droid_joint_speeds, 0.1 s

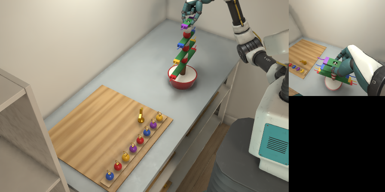R joints 65 48 96 76 -107 32, 540 -365 371, -1 53 -85, 100 3 1, 13, tips 16 27 124, 15 64 125, 6 45 63, -11 43 56, -22 42 50. Torso joints 247. Base. Camera 71 757 1074, 38 -60 -70, -85 -53 0

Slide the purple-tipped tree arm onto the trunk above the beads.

[0.00, 0.00, 0.00, 0.00, 0.00, 0.00, 1.00, 0.000, 0.000, 0.000, 0.000, 0.000, 0.000, 0.000, 0.000, 0.000, 0.000, 0.000, 0.000, 0.000, 0.000, 0.000, 0.000, 0.000, 0.000, 0.00]
